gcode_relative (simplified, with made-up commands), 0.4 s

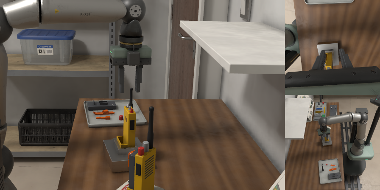R 126 -381 182, 0 1 -100, 19 -98 -1, 36. Base. Camera -979 -330 527, 95 -8 -31, -7 -100 3

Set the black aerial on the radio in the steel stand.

G91 G1 X107.6 Y-5.4 Z-21.1 A-0.1 B-0.1 C-0.5 S30.2
